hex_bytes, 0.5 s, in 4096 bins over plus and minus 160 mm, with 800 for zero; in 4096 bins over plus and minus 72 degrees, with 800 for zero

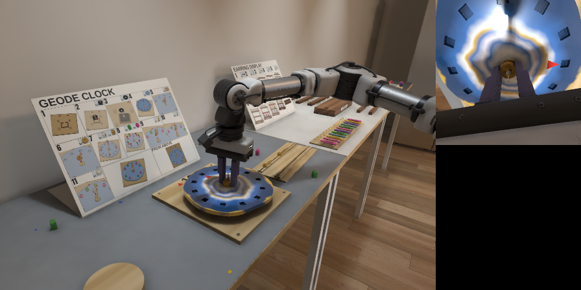R 32 367 648, 0 100 0, -87 0 50, 23. Base. Camera 426, 1 38 92, 100 -1 0

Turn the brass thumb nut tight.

805804802801800954B32800800800
